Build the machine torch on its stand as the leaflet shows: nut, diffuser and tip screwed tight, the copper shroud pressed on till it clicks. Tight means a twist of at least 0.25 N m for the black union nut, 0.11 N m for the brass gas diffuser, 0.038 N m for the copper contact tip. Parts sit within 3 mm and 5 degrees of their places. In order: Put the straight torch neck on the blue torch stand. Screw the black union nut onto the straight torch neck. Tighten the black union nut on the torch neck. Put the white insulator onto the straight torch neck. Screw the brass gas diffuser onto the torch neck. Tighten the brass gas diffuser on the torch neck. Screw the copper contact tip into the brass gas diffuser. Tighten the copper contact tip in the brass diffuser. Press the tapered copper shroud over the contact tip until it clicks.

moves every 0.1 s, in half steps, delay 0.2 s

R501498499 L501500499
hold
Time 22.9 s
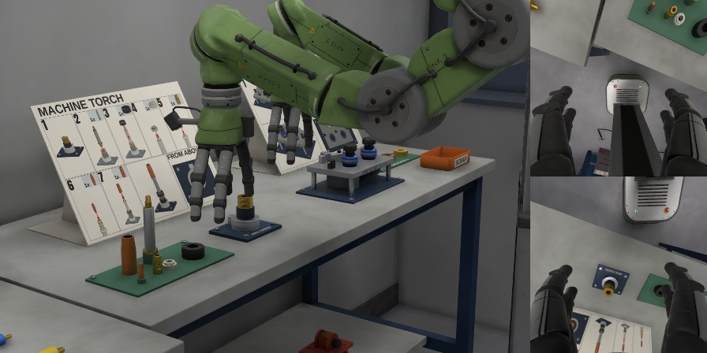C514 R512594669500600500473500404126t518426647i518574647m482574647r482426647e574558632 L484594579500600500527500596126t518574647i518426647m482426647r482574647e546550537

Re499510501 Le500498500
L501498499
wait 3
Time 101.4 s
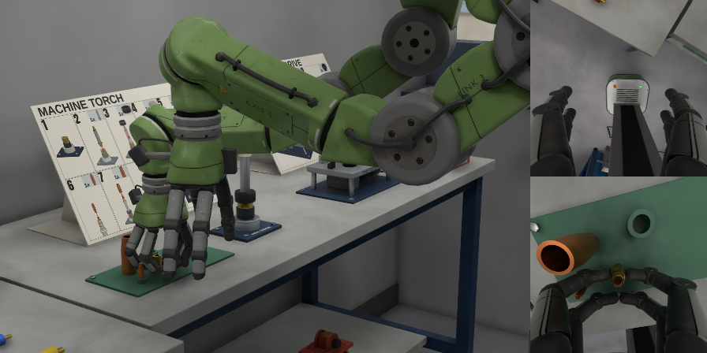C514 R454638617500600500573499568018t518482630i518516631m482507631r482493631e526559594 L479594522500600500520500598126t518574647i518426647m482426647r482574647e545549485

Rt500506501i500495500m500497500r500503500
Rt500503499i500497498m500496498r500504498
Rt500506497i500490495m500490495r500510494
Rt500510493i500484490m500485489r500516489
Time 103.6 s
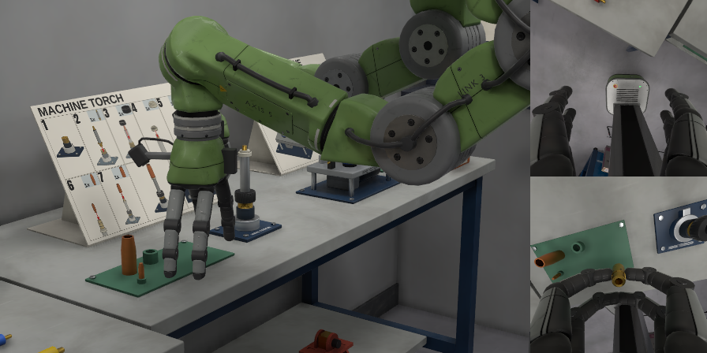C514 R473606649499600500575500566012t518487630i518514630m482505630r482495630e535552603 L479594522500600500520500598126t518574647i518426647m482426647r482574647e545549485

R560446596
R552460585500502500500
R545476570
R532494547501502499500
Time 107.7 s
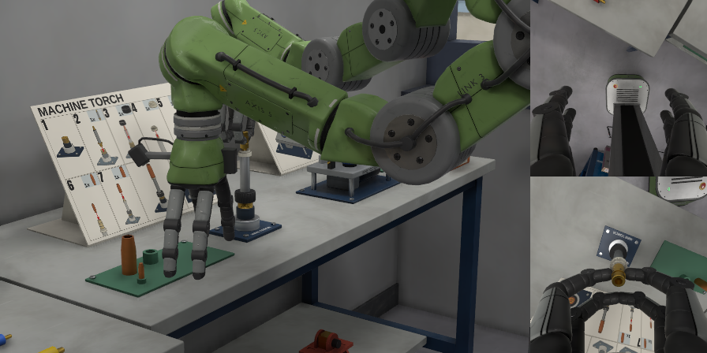C514 R485595686500600500465500406012t518487630i518514630m482505630r482495630e531548626 L479594523500600500520500598126t518574647i518426647m482426647r482574647e545549485

R520498504500624500500
R521498500500624500500
R522498494500624500500
R520498490500624500500
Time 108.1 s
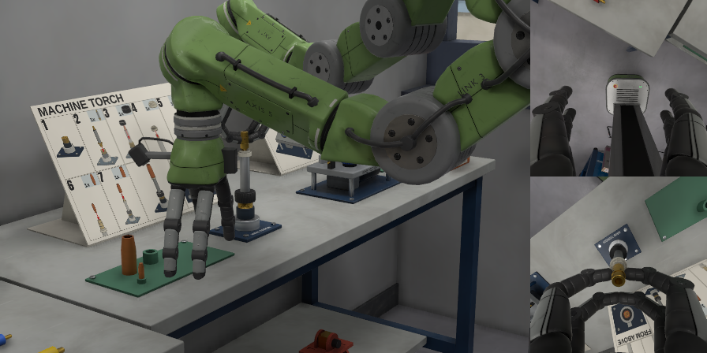C514 R487595689500600500405500469012t518487630i518514630m482505630r482495630e532550628 L479594523500600500520500598126t518574647i518426647m482426647r482574647e545549485

R518498487500622500500
R515498484500620500500t500511493i500483491
R514498482500610500500
R509496483499590499500
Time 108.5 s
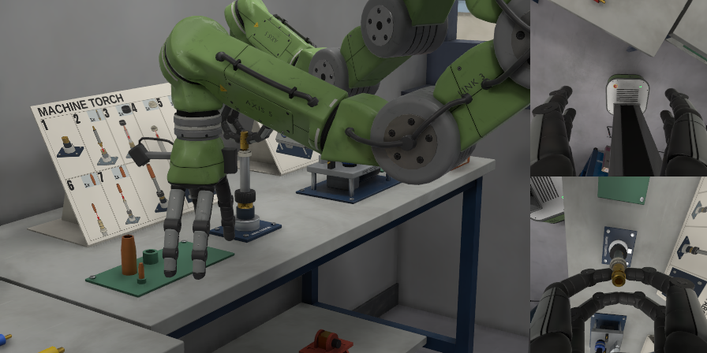C514 R491595688499600500416499555012t518487630i518514630m482505630r482495630e534553627 L479594523500600500520500598126t518574647i518426647m482426647r482574647e545549485

R505498488499554499500
R502498493
hold
hold
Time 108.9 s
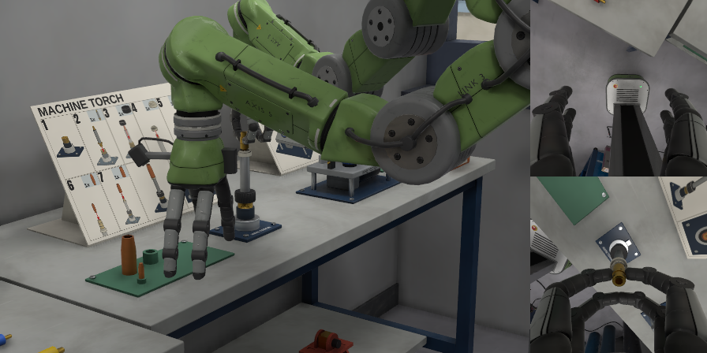C514 R493595686500600500465500594012t518487630i518515631m482505630r482495630e535555625 L479594523500600500520500598126t518574647i518426647m482426647r482574647e545549485

R502498496500496500500t500505497i500491496m500491495r500509495
R500498497500490500500t500501500i500499500m500499500r500501500
R500498500500476500500t500499500i500501500m500501500r500499500
R499498501500456500500t500498500i500501500m500501500
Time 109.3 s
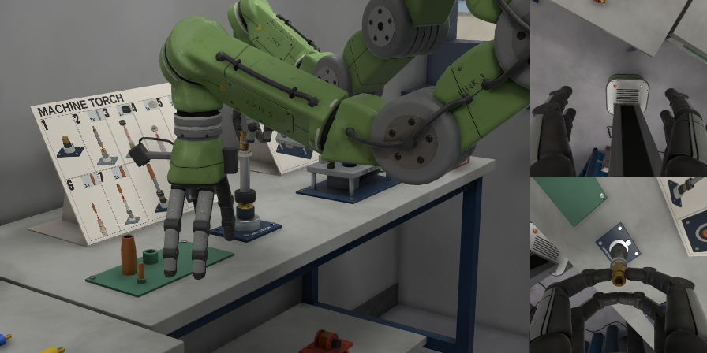C514 R493595686500600500465500594012t518487630i518515631m482505630r482495630e535555625 L479594523500600500520500598126t518574647i518426647m482426647r482574647e545549485

R495498507500424500500t500498499i500501499m500502499r500499499
R491498511501396501500t500497499i500502499m500502499r500498499
R487498509501382501500t500492500i500508499m500512500r500488500
R486496505500380500500t500494500i500507500m500513500r500487500
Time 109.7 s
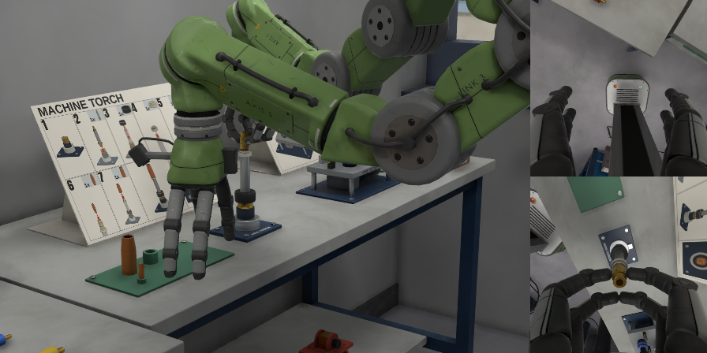C514 R492595687500600500438500579016t518485630i518517631m482507631r482493631e535554626 L479594522500600500520500598126t518574647i518426647m482426647r482574647e545549485

R484496501501380499500i500503500
R485496498501380501500t500500501i500498500m500505500
R483498493501380501500r500498500
R486498491501380501500
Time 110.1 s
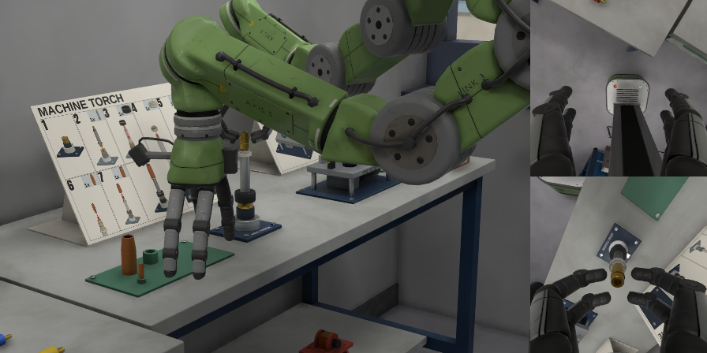C514 R488595689500600500400500493029t518478630i518523630m482520630r482481630e533550628 L479594523500600500520500598126t518574647i518426647m482426647r482574647e545549485

R488498487500382500500
R490496482500382500500
R494496481500382500500
R498498480501380501500
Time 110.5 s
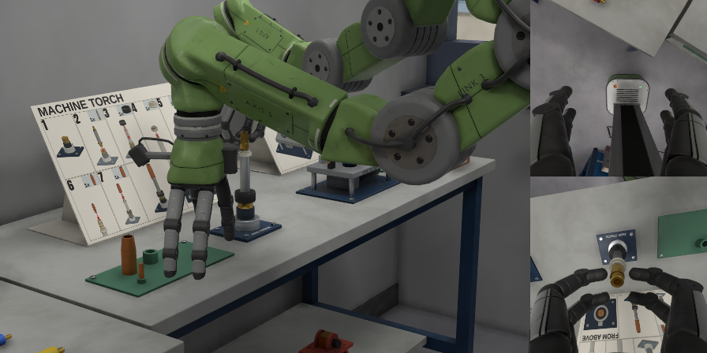C514 R485595687500600500440499420026t518479631i518521630m482521630r482479630e531549627 L479594523500600500520500598126t518574647i518426647m482426647r482574647e545549485

R501498480501380501500
R504498480501380499500
R507498481501380499500
R511498482500380500500
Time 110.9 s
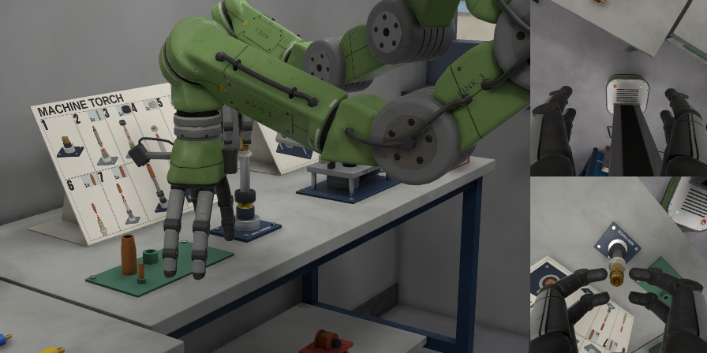C514 R484595684499600500512500401026t518479631i518521630m482521630r482479630e532548624 L479594523500600500520500598126t518574647i518426647m482426647r482574647e545549485

R516498485500380500500
R519498488500380500500
R519498491500380500500
R520498495500382500500
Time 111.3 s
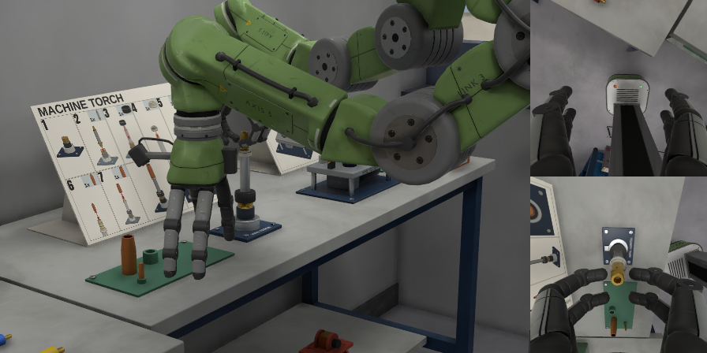C514 R487595680500600500589500454026t518479631i518521630m482521630r482479630e534547621 L479594523500600500520500598126t518574647i518426647m482426647r482574647e545549485

R518498500500394500500
R514498501500414500500
R508498500500450500500
R504498499500482500500
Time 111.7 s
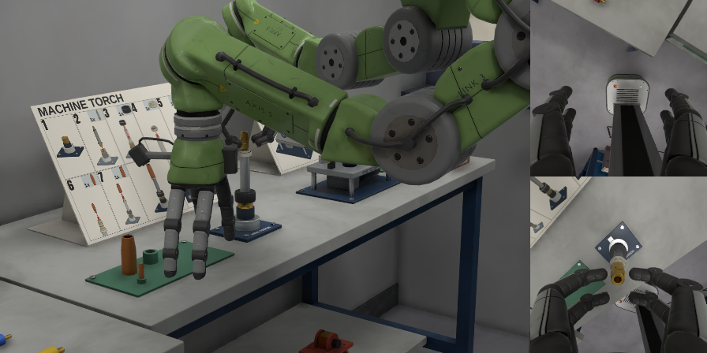C514 R490595680500600500595500532026t518479631i518521630m482521630r482479630e537545620 L479594522500600500520500598126t518574647i518426647m482426647r482574647e545549485

hold
hold
R501498499500500500500t500503499i500498500m500498500r500503500
Rt500505499i500495500m500496500r500505500
R502498496m500496500
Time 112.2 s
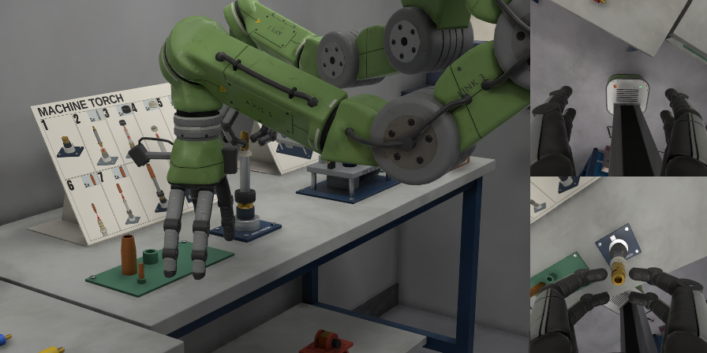C514 R491595680500600500589500546026t518479631i518521630m482521630r482479630e537544620 L479594523500600500520500598126t518574647i518426647m482426647r482574647e545549485

R502498496t500503500i500495500m500496500r500505500
Rt500502500i500495500m500496500r500505500
Rt500503500i500498500m500496500r500505500
Rt500498500i500501500m500496500r500505500
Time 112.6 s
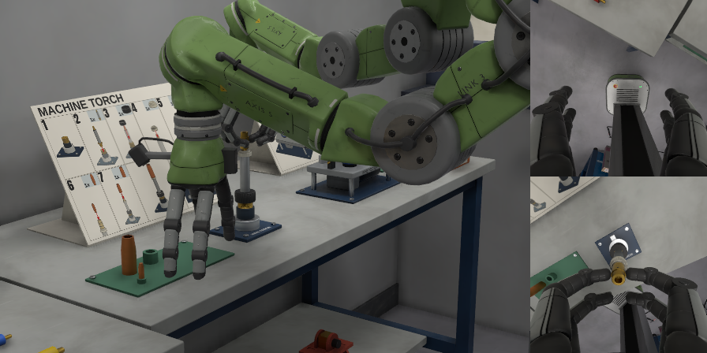C514 R491595680500600500589500546016t518484630i518516631m482516630r482485630e537544620 L479594523500600500520500598126t518574647i518426647m482426647r482574647e545549485

Rt500498500m500496500r500505500
Rm500496500r500505500
Rm500496500r500505500
Rm500495500r500504500
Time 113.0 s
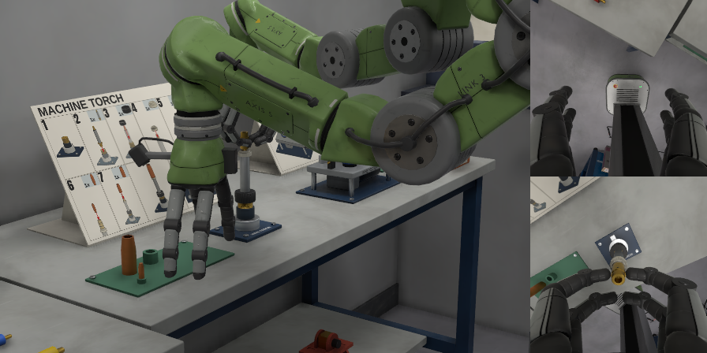C514 R491595680500600500589500546018t518483630i518517631m482512630r482491631e537544620 L479594522500600500520500598126t518574647i518426647m482426647r482574647e545549485

Rm500495500
Rm500495500
Rt500506498i500493497m500495497r500506496
Rt500510496i500487494m500489493r500513492
Rt500512494i500483491m500485489r500517488
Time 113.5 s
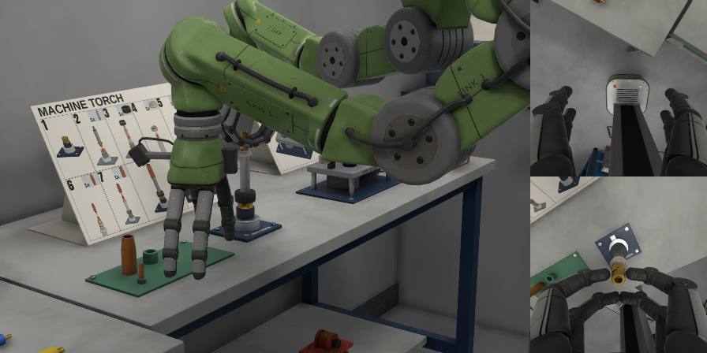C514 R491595680500600500589500546018t518483631i518517631m482507631r482494631e537544620 L479594523500600500520500598126t518574647i518426647m482426647r482574647e545549485

R500496497500504500500i500484491
R497496497500528500500t500511495i500483491m500484490r500517489
R493498495501560501500
R488498495501590501500t500511494m500484489
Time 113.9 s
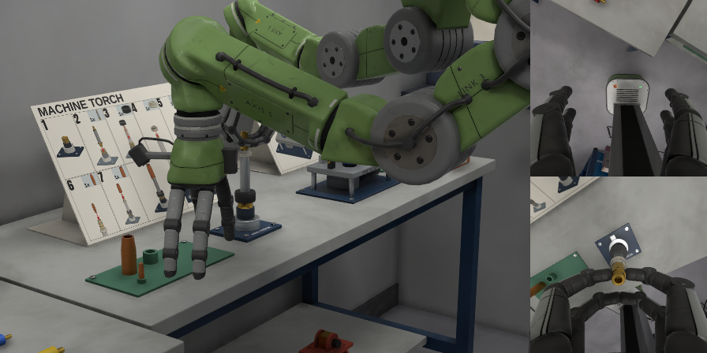C514 R491595680500600500589500545012t518486630i518514630m482507630r482495630e537544620 L479594523500600500520500598126t518574647i518426647m482426647r482574647e545549485

R485498498500610500500i500483490r500517488
R483498502500622500500
R486498505500624500500
R488498508500624500500
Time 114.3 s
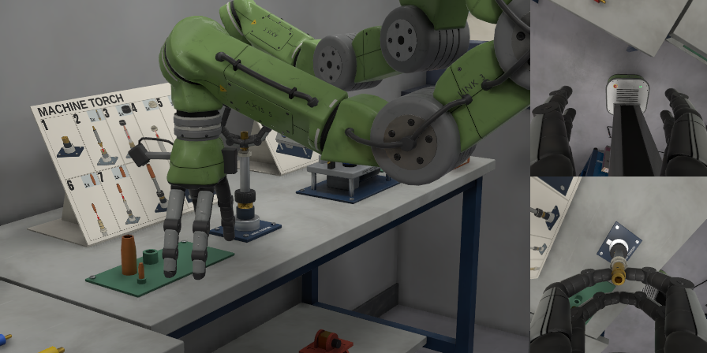C514 R488595680500600500599500488012t518486630i518514631m482507631r482496631e535546620 L479594522500600500520500598126t518574647i518426647m482426647r482574647e545549485

R491498511500624500500
R495498512500624500500
R499498514501624501500
R503498516501624501500
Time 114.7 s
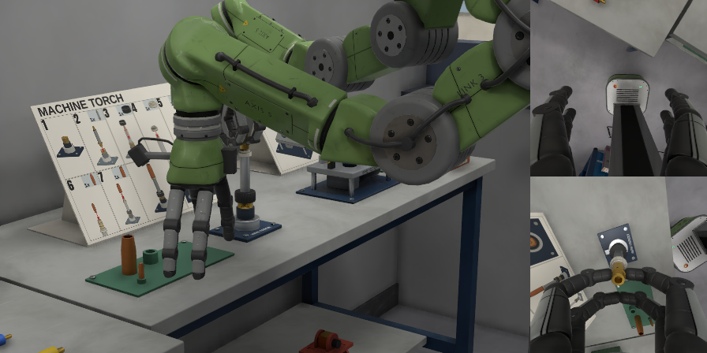C514 R485595682500600500552500415012t518486630i518514631m482507631r482496631e532547623 L479594523500600500520500598126t518574647i518426647m482426647r482574647e545549485

R508498515500624500500
R512498513500624500500
R515498511500624500500
R518498505500624500500
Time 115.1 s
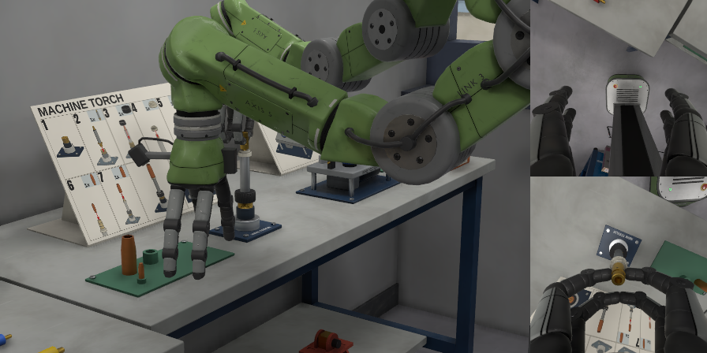C514 R484595686500600500466500406012t518486630i518514631m482507631r482496631e531548626 L479594523500600500520500598126t518574647i518426647m482426647r482574647e545549485

R520498504501624501500
R521498500501624501500
R522498494500624500500
R520498490499624501500
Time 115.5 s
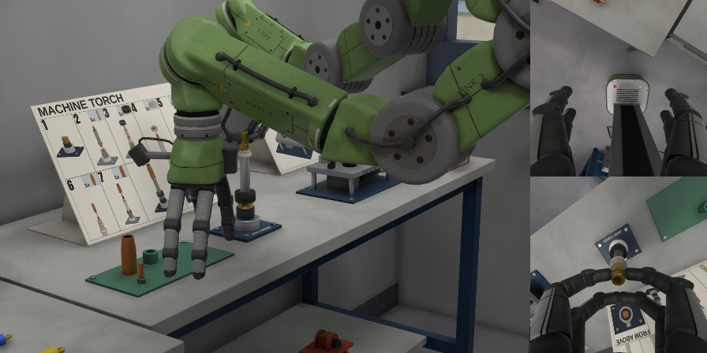C514 R487595689500600500405500467012t518486630i518514631m482507631r482496631e532549628 L479594523500600500520500598126t518574647i518426647m482426647r482574647e545549485

R518498487500622500500
R516498482500622500500
R512498481500620500500
R509498481499610501500
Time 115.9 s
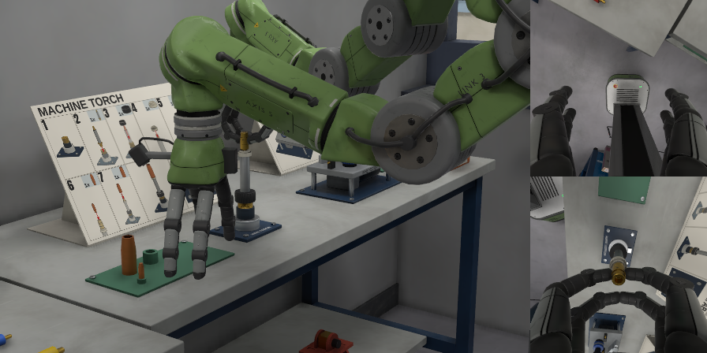C514 R491595689500600500415499553012t518487630i518514631m482507631r482496631e534553627 L479594523500600500520500598126t518574647i518426647m482426647r482574647e545549485

R505498482500590500500
R502498487499552499500
R502498493499520499500
hold
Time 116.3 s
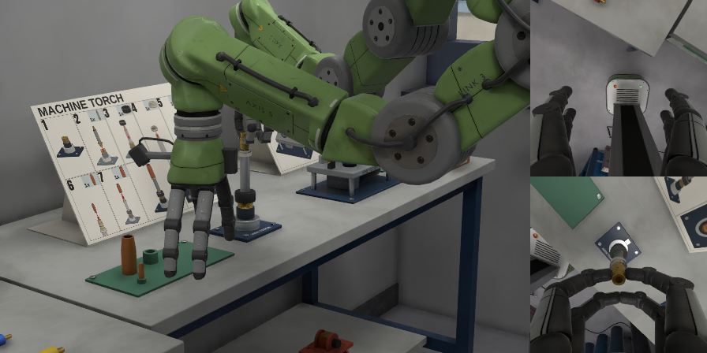C514 R493595686500600501477499597012t518487630i518514631m482507631r482496631e536556625 L479594522500600500520500598126t518574647i518426647m482426647r482574647e545549485

hold
R500498497500496500500t500508496i500487493m500488492r500513492
R500498497500490500500t500503499i500495498m500495498r500505498
R500498500500476500500t500499500i500500501m500501500r500499500
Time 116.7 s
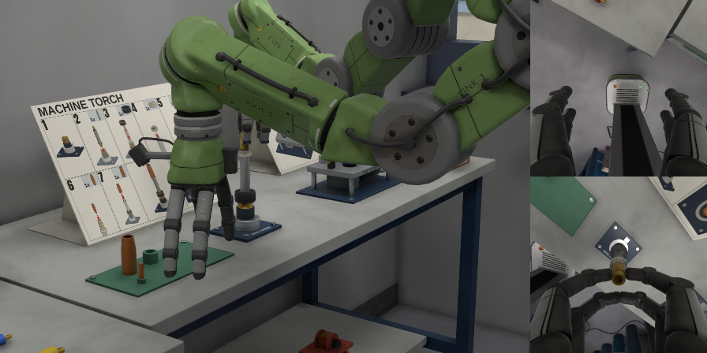C514 R493595685500600500486500599012t518487630i518515631m482507631r482496631e536556625 L479594523500600500520500598126t518574647i518426647m482426647r482574647e545549485

R498498504500458500500t500499500i500501500
R495498507500428500500t500498500i500501500m500502500r500498500
R492498510501402501500t500498499i500502499m500502499r500498499
R491498511501388501500t500494499i500505499m500507499r500493499
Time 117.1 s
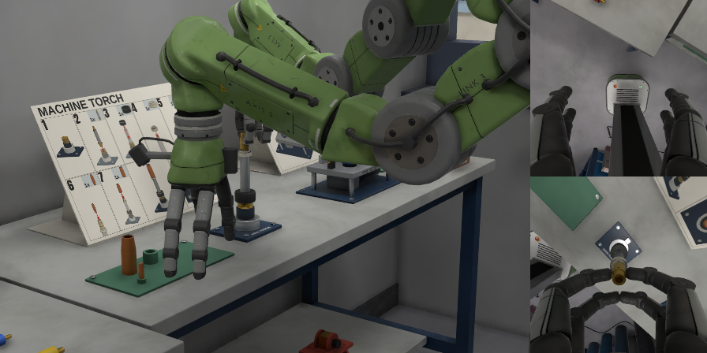C514 R493595686500600500470500595015t518485631i518516632m482508631r482494631e535555625 L479594522500600500520500598126t518574647i518426647m482426647r482574647e545549485

R490498509500386500500t500493500i500508499m500512500r500486500
R487496506500386500500t500496500i500505499r500487500
R486496502501386501500i500501500
R485498498501386501500i500498500
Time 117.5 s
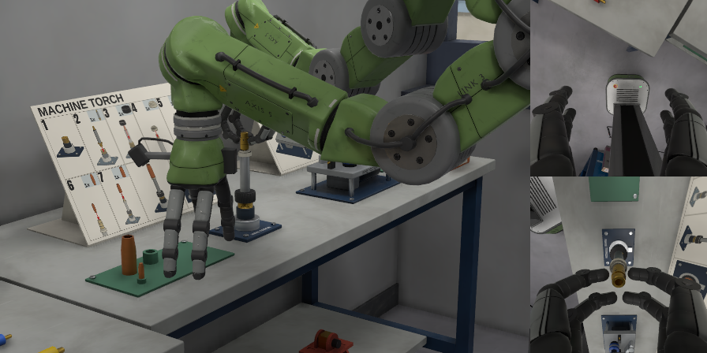C514 R491596688500600500413500549025t518480630i518521631m482515630r482487631e534552627 L479594523500600500520500598126t518574647i518426647m482426647r482574647e545549485

R485498495500386500500
R485498492501386499500
R486496488501386501500
R489498485501386501500
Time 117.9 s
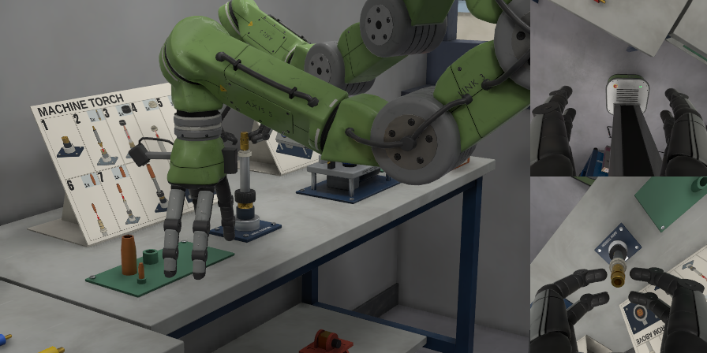C514 R488596689500600500402500479027t518478630i518522630m482521631r482479631e532549628 L479594523500600500520500598126t518574647i518426647m482426647r482574647e545549485

R492498483500386500500
R495498480500386500500
R498496480500386500500
R502498482501386501500
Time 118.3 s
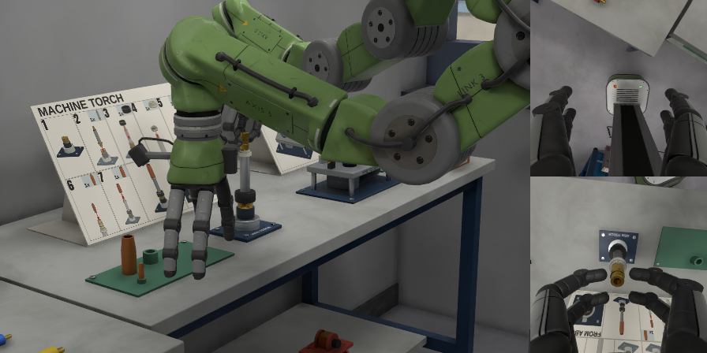C514 R485596686500600500459500409027t518479630i518521630m482521631r482479631e531548626 L479594523500600500520500598126t518574647i518426647m482426647r482574647e545549485

R507498481501386501500
R509498481500386500500
R511496482500386500500
R515498487500386500500
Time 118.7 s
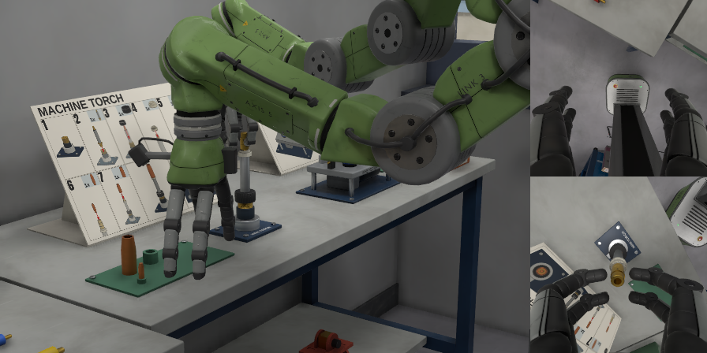C514 R485596683499600500539500408027t518479630i518521630m482521631r482479631e532548623 L479594523500600500520500598126t518574647i518426647m482426647r482574647e545549485

R518498490500386500500
R517498492500386500500
R517498495501388501500
R517498498501400501500
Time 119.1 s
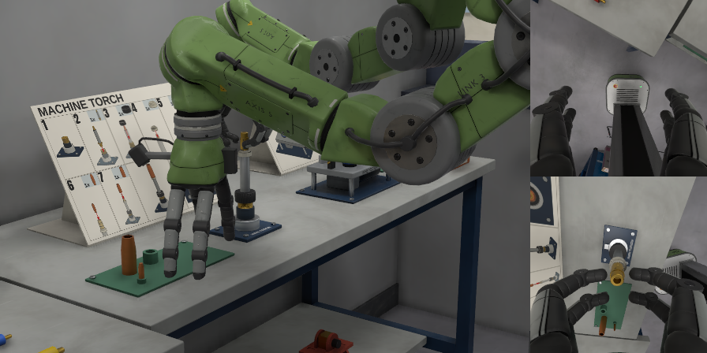C514 R487595680500600500594500467027t518479630i518521630m482521631r482479631e535547621 L479594522500600500520500598126t518574647i518426647m482426647r482574647e545549485

R514498501500418500500
R510498502501450499500
hold
R503498497500498500500
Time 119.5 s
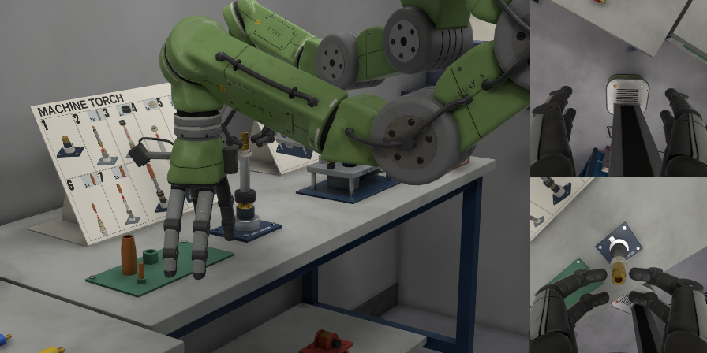C514 R490595680499600500593501537027t518479630i518521630m482521631r482479631e537545620 L479594522500600500520500598126t518574647i518426647m482426647r482574647e545549485

hold
Rt500503501i500498500m500497500r500503500
Rt500506501i500495500m500495500r500505500
Rm500495500r500505500
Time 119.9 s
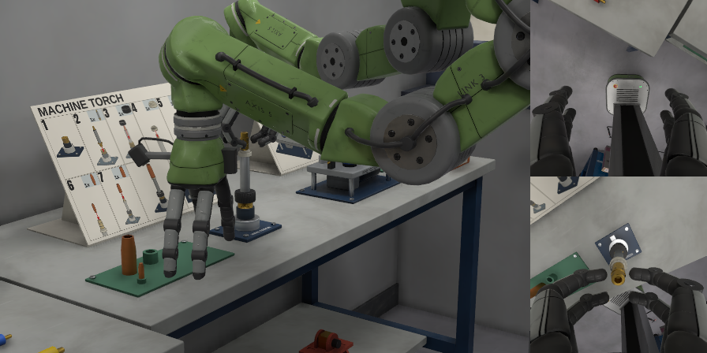C514 R491596680500600500589500545026t518479630i518521630m482521631r482479631e537545620 L479594523500600500520500598126t518574647i518426647m482426647r482574647e545549485

Rt500504500i500495500m500495500r500505500
Ri500495500m500495500r500505500
Rt500498499i500495500m500495499r500505500
Ri500501500m500494500r500505500
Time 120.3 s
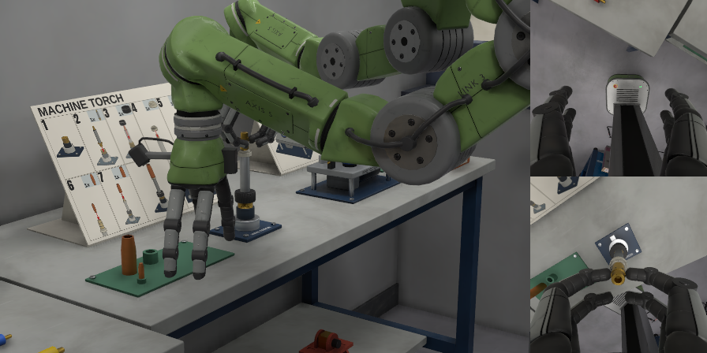C514 R491595680500600500590500544015t518484631i518516630m482515631r482485631e537545620 L479594522500600500520500598126t518574647i518426647m482426647r482574647e545549485

Rt500498500m500495500r500505500
Rm500495500r500505500
R500498497m500495500r500505500
Rt500502499i500499499m500499499r500501499
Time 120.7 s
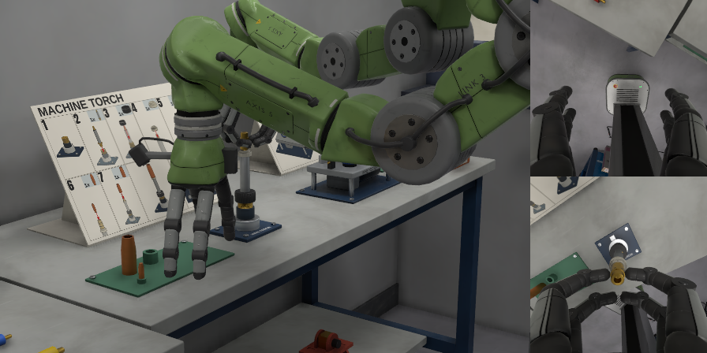C514 R491595680500600500590500544018t518482631i518516631m482509631r482491631e537545620 L479594523500600500520500598126t518574647i518426647m482426647r482574647e545549485

Rt500507498i500492497m500494496r500506496
Rt500511495i500486493m500488492r500512492
Rt500511494i500483491m500485490r500515490
R500498497500504500500
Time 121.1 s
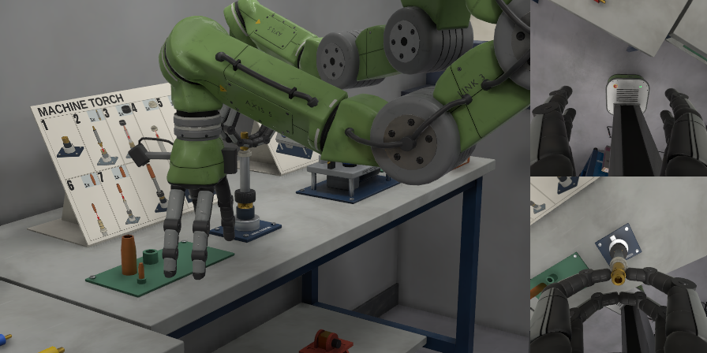C514 R491596680500600500590500544013t518486630i518515630m482506630r482494630e537545620 L479594523500600500520500598126t518574647i518426647m482426647r482574647e545549485

R496496496500528500500t500511494i500483491m500485490r500515490
R493496495500558500500
R488498495500590500500
R485498498500612500500
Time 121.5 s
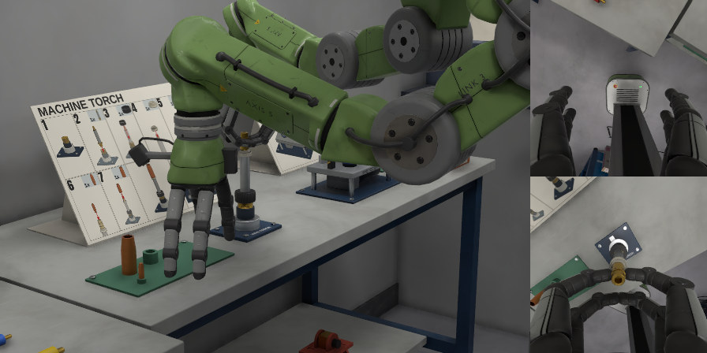C514 R490596680500600500595500532012t518486630i518514630m482506629r482494629e537545620 L479594523500600500520500598126t518574647i518426647m482426647r482574647e545549485

R484498501500622500500
R486498505500624500500
R487498509500624500500
R491498511501624501500
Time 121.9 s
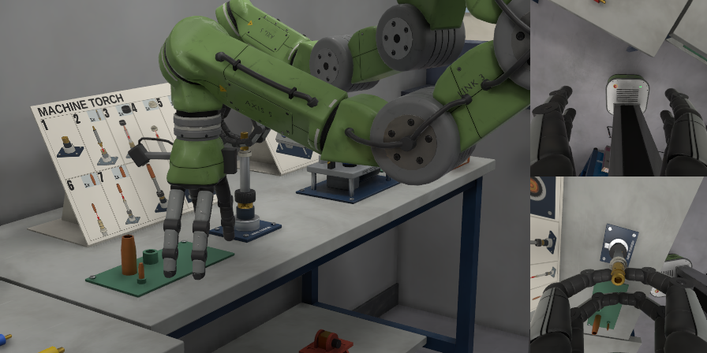C514 R487596680500600500594500465012t518486630i518514630m482506629r482494629e535547621 L479594522500600500520500598126t518574647i518426647m482426647r482574647e545549485

R494498514501624501500
R498498515500624500500
R503498516500624500500
R508498515500624500500
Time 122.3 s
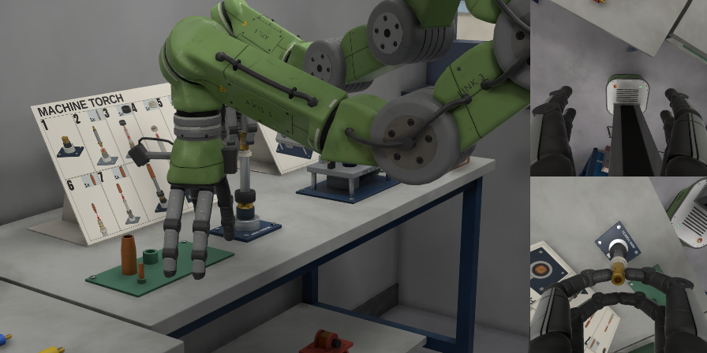C514 R484596684500600500520500402012t518486630i518514630m482506629r482494629e532548624 L479594523500600500520500598126t518574647i518426647m482426647r482574647e545549485

R512498513500624500500
R515498511500624500500
R519498507500624500500
R521498502500624500500
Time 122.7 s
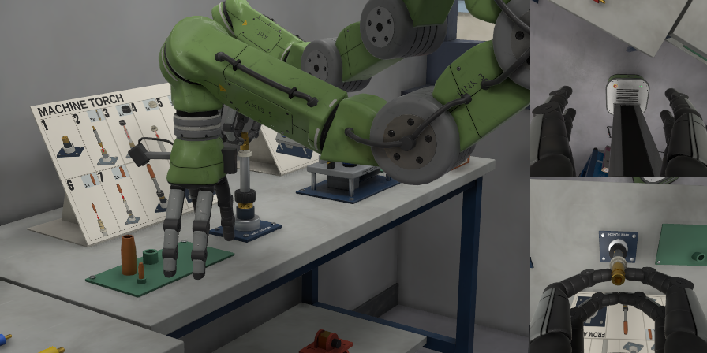C514 R485596688500600500436500423012t518486630i518514630m482506629r482494629e531548627 L479594523500600500520500598126t518574647i518426647m482426647r482574647e545549485

R521498500500624500500
R522498494500624500500
R520498490500624500500
R519498485500624500500
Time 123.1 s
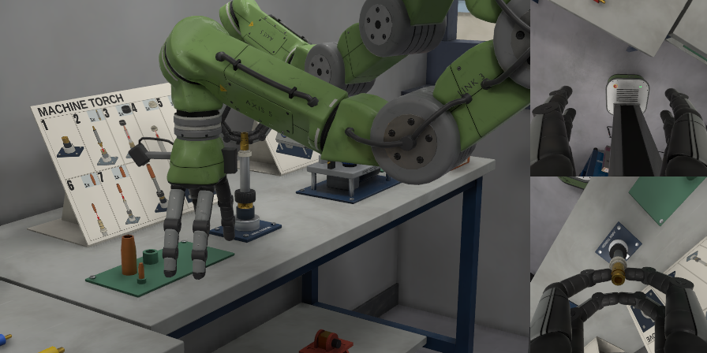C514 R489596689500600500400500501012t518486630i518514631m482506629r482494629e533550628 L479594523500600500520500598126t518574647i518426647m482426647r482574647e545549485

R516498482500624500500
R514498479500620500500
R509498481500608500500
R505498482500588500500
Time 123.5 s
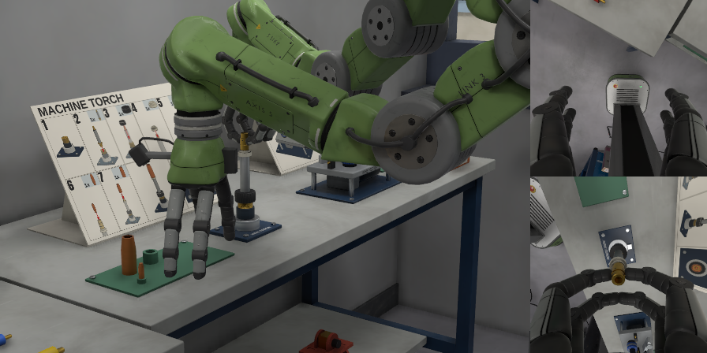C514 R492596687500600500439499579012t518487630i518514631m482506629r482494629e535554626 L479594523500600500520500598126t518574647i518426647m482426647r482574647e545549485

R502498487500554500500
hold
hold
hold
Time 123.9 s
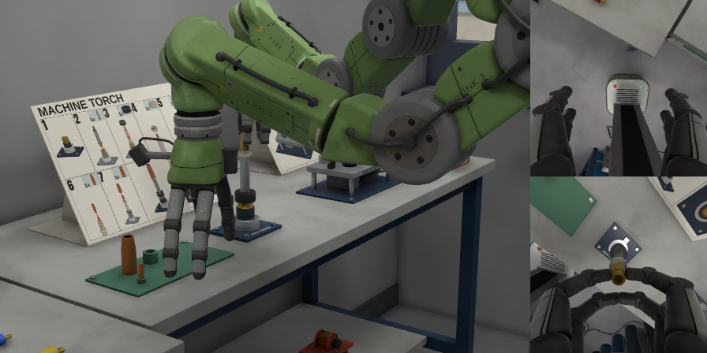C514 R493596685500600501487499599012t518487630i518514631m482506629r482494629e536556624 L479594522500600500520500598126t518574647i518426647m482426647r482574647e545549485

R500498497500496500500t500505498i500491496m500492496r500508496
R500498497500492500500t500501500i500499500m500499500r500501500
R500498500500476500500t500499500i500501500m500501500r500499500
R500498503500458500500t500498500i500501500m500502500r500498500
R497498508500428500500t500498499i500501499m500502499r500498499
